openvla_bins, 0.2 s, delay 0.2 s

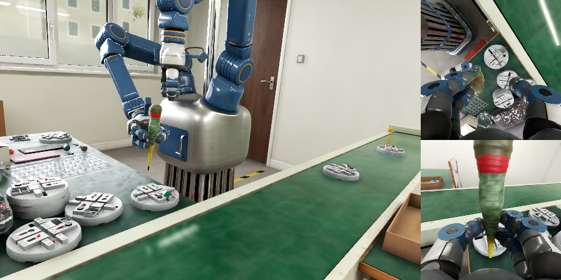R -169 -5 833, 42 47 -78, -89 3 -46, 13, tips 0 -18 115, 15 20 117, -15 16 117. L -102 -130 754, -8 97 24, 16 25 -96, 54, tips 0 39 116, 15 -38 117, -16 -38 117. Camera 360, 8 -97 -24

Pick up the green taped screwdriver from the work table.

134 133 118 121 127 126 1 128 128 128 128 128 128 128 128 128 128 128 128 128 128 128 121 128 128 128 128 128 128 128 128 128
